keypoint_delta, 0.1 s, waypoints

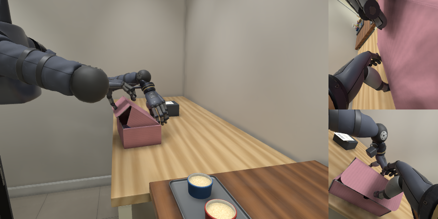R -176 190 883, 37 92 15, 85 -40 34, 68, tips 17 5 125, 21 88 126, 4 88 126, -12 89 122, -27 90 109. L -38 289 935, 19 98 7, -37 1 93, 81, tips 15 2 124, 21 -94 125, 4 -94 125, -13 -95 122, -27 -94 107. Base. Camera 357, 0 25 97, 100 0 0

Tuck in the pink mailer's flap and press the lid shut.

R508518502504498502496502498t498505499i500501499r500501500 L500500500500500496498500505t501499500i501501500m500500500r500499500l500498500 B500500500
